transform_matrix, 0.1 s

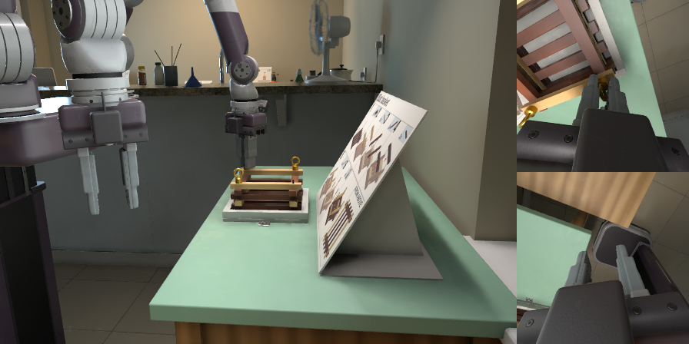R 307 -327 173, 1 -1 -100, -84 -54 -1, 36. L 388 207 98, 0 0 -100, -83 56 0, 14. Base. Camera 565 -816 338, -14 96 -25, 99 14 -2
right matrix: 0.539 -0.842 0.013 0.307 -0.842 -0.539 -0.008 -0.327 0.013 -0.007 -1.000 0.173; gripper: 0.036
left matrix: -0.557 -0.830 -0.004 0.388 -0.830 0.557 0.001 0.207 0.001 0.004 -1.000 0.098; gripper: 0.014
base: 0.000 0.000 0.000

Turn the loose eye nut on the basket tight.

left matrix: -0.874 -0.487 -0.007 0.387 -0.487 0.874 -0.005 0.206 0.008 -0.001 -1.000 0.098; gripper: 0.000
